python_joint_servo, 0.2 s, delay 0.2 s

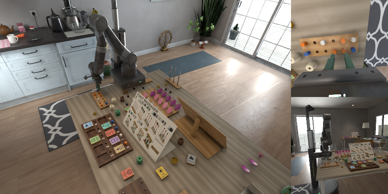R joints 78 43 119 1 18 10, 62 -329 101, 1 0 -100, -100 -2 -1, 31. Torso joints 532. Base. Camera 1301 -629 1042, -63 42 -65, 53 84 3
arm.servo_j([1.367, 0.743, 2.073, 0.018, 0.322, 0.169])
arm.gripper.move(0.031)
torso.move(0.532)
base.move(0.000, 0.000, 0.000)

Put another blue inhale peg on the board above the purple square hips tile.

arm.servo_j([1.544, 0.826, 2.074, -0.007, 0.239, 0.016])
